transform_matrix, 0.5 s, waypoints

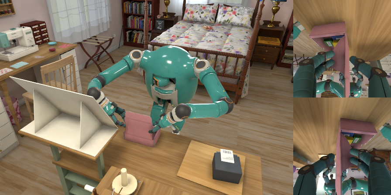R 557 -88 135, -17 66 -73, -97 -25 0, 35, tips 0 -26 146, 12 26 147, -12 26 147. L 547 83 136, -12 -65 -75, 98 -18 0, 36, tips 0 27 145, 12 -26 147, -12 -26 147. Base. Camera 1393 394 884, -79 -33 -52, -39 92 1
right matrix: 0.185 -0.968 -0.171 0.557 -0.705 -0.252 0.662 -0.088 -0.684 -0.002 -0.729 0.135; gripper: 0.035; thumb: 0.000 -0.026 0.146; index: 0.012 0.026 0.147; middle: -0.012 0.026 0.147
left matrix: 0.132 0.984 -0.123 0.547 0.736 -0.180 -0.653 0.083 -0.664 -0.004 -0.748 0.136; gripper: 0.036; thumb: 0.000 0.027 0.145; index: 0.012 -0.026 0.147; middle: -0.012 -0.026 0.147
base: 0.000 0.000 0.000

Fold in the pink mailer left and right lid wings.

right matrix: 0.206 -0.962 -0.181 0.558 -0.705 -0.274 0.655 -0.083 -0.679 -0.007 -0.734 0.135; gripper: 0.030; thumb: 0.000 -0.022 0.146; index: 0.012 0.021 0.147
left matrix: 0.144 0.981 -0.132 0.548 0.733 -0.195 -0.651 0.079 -0.664 -0.002 -0.747 0.136; gripper: 0.033; thumb: 0.000 0.024 0.145; index: 0.012 -0.023 0.147
